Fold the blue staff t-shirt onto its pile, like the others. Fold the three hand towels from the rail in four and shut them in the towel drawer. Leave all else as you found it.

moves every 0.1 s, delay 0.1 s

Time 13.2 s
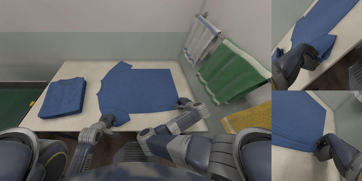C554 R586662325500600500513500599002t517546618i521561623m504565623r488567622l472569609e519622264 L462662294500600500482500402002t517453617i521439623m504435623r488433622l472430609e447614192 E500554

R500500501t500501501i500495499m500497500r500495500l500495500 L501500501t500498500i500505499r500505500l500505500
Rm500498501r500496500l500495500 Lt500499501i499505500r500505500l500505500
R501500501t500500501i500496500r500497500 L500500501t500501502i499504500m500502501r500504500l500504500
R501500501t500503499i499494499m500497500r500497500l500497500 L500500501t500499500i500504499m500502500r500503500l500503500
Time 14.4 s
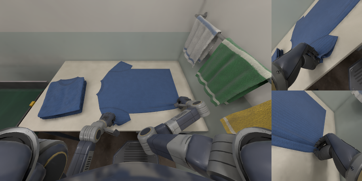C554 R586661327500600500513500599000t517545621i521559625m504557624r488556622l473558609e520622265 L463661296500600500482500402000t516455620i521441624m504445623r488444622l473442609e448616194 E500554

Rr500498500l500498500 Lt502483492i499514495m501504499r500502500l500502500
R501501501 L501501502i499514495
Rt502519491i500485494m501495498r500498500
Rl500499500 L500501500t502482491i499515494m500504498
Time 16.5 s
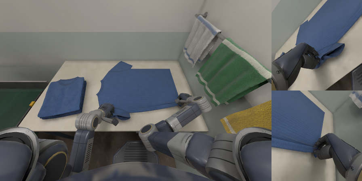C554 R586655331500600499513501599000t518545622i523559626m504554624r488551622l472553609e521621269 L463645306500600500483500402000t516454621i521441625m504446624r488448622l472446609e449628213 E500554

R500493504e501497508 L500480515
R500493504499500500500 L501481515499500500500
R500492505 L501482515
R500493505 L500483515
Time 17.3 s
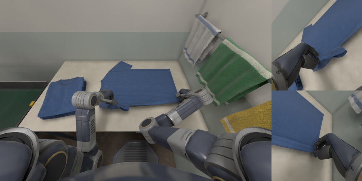C554 R586649336500600496513504599000t518545622i523559626m504554624r488551622l472553609e522618276 L463628321500600497484497401000t516454621i521441625m504446624r488448622l472446609e451634248 E500554

R501494506498500500500 L500484518499500500500
R500493506 L500484519
R500493506499500500500 L500483520499499501500
R500494506498500500500 L500483520498499501500
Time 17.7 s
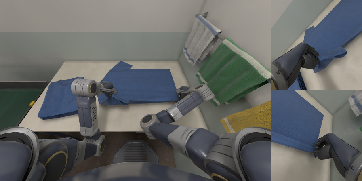C554 R586647339500600494513506599000t518545622i523559626m504554624r488551622l472553609e523616279 L463621330499600495485495401000t516454621i521441625m504446624r488448622l472446609e452632264 E500554

R500494507498500500500 L500484522
R500494508498499500500 L500486524499499500500
R500495508 L500489525499499500500
R500497508499500500500 L500494525499500500500
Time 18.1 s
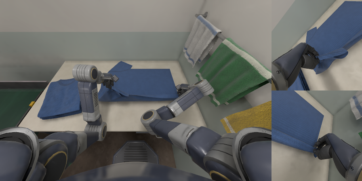C554 R586645342500600491512509599000t518545622i523559626m504554624r488551622l472553609e524614284 L463615340499600492486492401000t516454621i521441625m504446624r488448622l472446609e452626278 E500554

R500499507498500500500 L500500521499500500500
R500500505 L500504515499499500500
R500501502499500500500 L500504510
R500501501 L500503505
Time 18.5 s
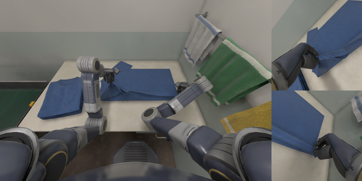C554 R586645345500599488512512599000t518545622i523559626m504554624r488551622l472553609e525613285 L463617348499599490486490401000t516454621i521441625m504446624r488448622l472446609e452624282 E500554

hold
hold
hold
hold
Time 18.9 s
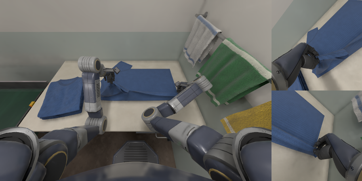C554 R586645345500599488512512599000t518545622i523559626m504554624r488551622l472553609e525613286 L463617349499600490486490401000t516454621i521441625m504446624r488448622l472446609e452624282 E500554

hold
hold
hold
hold
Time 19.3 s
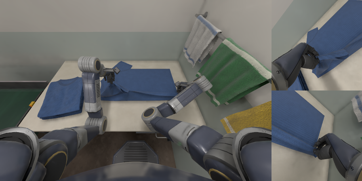C554 R586645345500599488512512599000t518545622i523559626m504554624r488551622l472553609e525613286 L463617349499600491486490401000t516454621i521441625m504446624r488448622l472446609e452624282 E500554

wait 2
R500500500 L500501502
R500500501 L500502504499500500500
R500501502499500501500 L500504508
R500502503498500501500 L500507512499499500500
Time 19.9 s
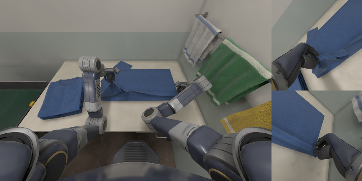C554 R586645346499599488512512599000t518545622i523559626m504554624r488551622l472553609e525613286 L463618350499599489486489402000t516454621i521441625m504446624r488448622l472446609e452623283 E500554

R500502505498500500500 L500510516
R500503506498500500500 L500512518499499500500
R500504506498499500500 L500513518498499501500
R500504506498499500500 L500514518498499501500
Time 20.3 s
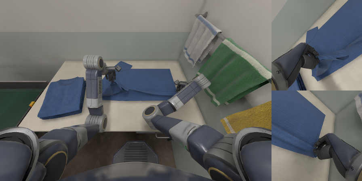C554 R586647348499599485512515598000t518545622i523559626m504554624r488551622l472553609e526612288 L463623358499599487488487402000t516454621i521441625m504446624r488448622l472446609e452622285 E500554

R500503506497500500500 L500514517498499500500t502481491
R500503505497500500500 L500514516498499500500
R500504505497499500500 L500513516
R500504505497500500500 L500514516498499500500i499518494m501505498
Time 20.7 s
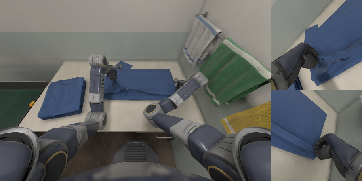C554 R586649351499598480511520597000t518545622i523559626m504554624r488551622l472553609e528610291 L463629366499599483489483402000t516453621i521440625m504446624r488448622l472446609e452620287 E500554

R500504505498500501500 L500515515498499500500
R500504505497499501500 L500514515498499501500i499518493m501506498
R500504505497499500500 L500515514498499501500t502480490i499518493r500501500l500501500
R500504505497500500500 L500516515498499500500
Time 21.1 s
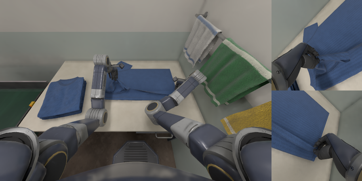C554 R586651353498597475510525596000t518545622i523559626m504554624r488551622l472553609e530609293 L463636373498598479491479403000t516454621i521441626m504446624r488448622l472446609e453617291 E500554

R500505504497500500500e503494508 L500517514498499500500
R500505504497500500500 L500517514498499500500m500506497
R500505504496499500500 L500518514497499500500
R500505505496499501500 L500518514497499501500
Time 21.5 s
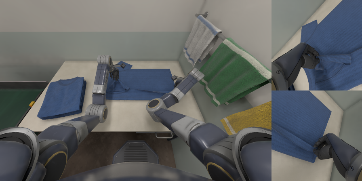C554 R586653356498596470509530595000t518545622i523558626m504554624r488551622l472553609e531607296 L463644379499597475492475403000t517454622i522441626m504446624r488449622l472447609e453613295 E500554

R500506505496500501500 L500520514498498501500
R500507504497500500500 L500521513498498500500
R500506503497499500500 L500518509498499500500
R500504502 L500515506
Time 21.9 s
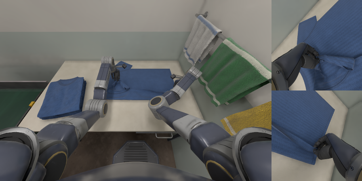C554 R586656358498594465508535593000t518545622i523558626m504554624r488551622l472553609e534606298 L463653386499595470494470405000t517454621i522441626m504447624r488449622l472447609e453608300 E500554

R500502501499500500500 L500510503499500500500
R500501499499500500500 L500505501
R500500499 L499502500
hold
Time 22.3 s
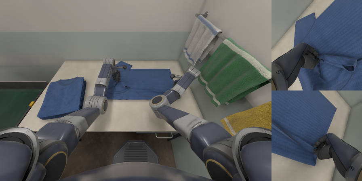C554 R586657358497593463508537592000t518545622i523558626m504554624r488551622l472553609e535605298 L463658387499595469494469405000t517454621i522441626m504447624r488449622l472447609e453607301 E500554

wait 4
L500499498
hold
hold
hold
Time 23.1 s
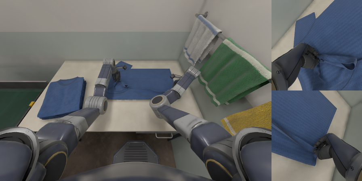C554 R586657358497593463508537592000t518545622i523558626m504554624r488551622l472553609e535605299 L463658387499595469494469405000t517454621i522441626m504447624r488449622l472447609e453607301 E500554

hold
R500502501 L501500504506499500500
R500504502t501521490 L502501508511499500500
R500503502t500514494i497486495m501497499r500501500l500501500 L501502507508500500500t501487494i498514495m501503498r500499500l500499500
R500501503t498500500i498495498m500503501r499506500l500506500 L501501504504500500500t499501500i499506498m500497500r499494500l500494500
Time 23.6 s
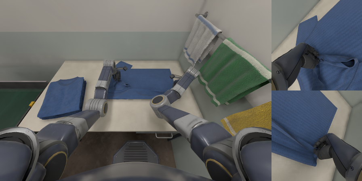C554 R586659359497593463507538592000t518545622i522559626m504554624r488552622l472554609e535605299 L463658390499598479495479402000t517454622i522441626m504447624r488449622l472447609e453610298 E500554

R500501503501500500500t497489502i499501499m500506501r500507499l501506500 L500499503503500500500t498512503i499499499m500493501r500491500l501493500
R501501503t498488502m500506501r500507500l500507500 L500500503t498513503l500493500
R501501502501500500500t498485502i500507500m500508501r500508500l500507500 L500500503502500500500t499517502i500494500m500492501r500492500l500493500
R500500503t499493501i500505500m500504500l500506500 L500499502t500507500i500496500m500496500r500496500
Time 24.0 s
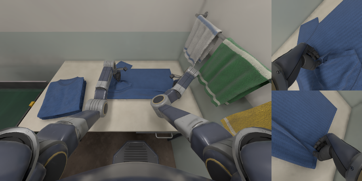C554 R586659361497593463507537593010t515535624i521559625m504560625r488559621l473561609e536605299 L463659392499598482495482402010t515465624i521440625m504440625r488440622l472439609e454610298 E500554

R500501503501500500500t500494500i500506500m500506500r500507500l500507500 L500499502502500499500t500507500i500494500m500494500r500493500l500492500
R500501503502500500500m500504500r500504500 L500499503502500499500t500502500r500496500l500495500
R500501502t500494500i500508501m500507500r500506500l500507500 L500500502502500500500t500506500i500494500m500494500r500494500l500493500
R500502503501500500500i500509501m500507500 L500500503503500500500t500504500r500496500
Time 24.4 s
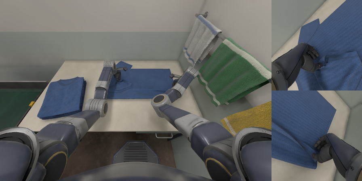C554 R586660363497594465507535593024t515526624i521565624m504566625r487568621l472570609e537605300 L463659394500599485495485401026t515474624i521433625m504432625r488432622l472430609e454610299 E500554

R500501507502500500500t500497500i500509501m500507501l500503500 L501500505504500500500
R500501510503500499500i500509501 L501499506506500500500
R500502512503500499500i500508501m500504501 L501498507507500500500
R500502512504500500500i500508501m500504501 L500498507507500500500
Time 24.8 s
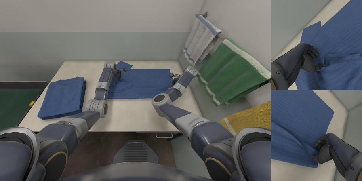C554 R586660368498595469508531595031t515523624i521569625m504571625r487571621l472573609e538604301 L464659397500600493495493400032t515476624i521430625m504430625r488429622l472427609e454611298 E500554

R500502512504500500500 L500498508508500499500
R499501512503500500500 L500498508508500499500
R499501512503500500500t500503500i500502501m500501501r500496500l500496500 L501498507507500500500
R500502512504500500500t501508499i500497500m500498500 L501499507507500500500
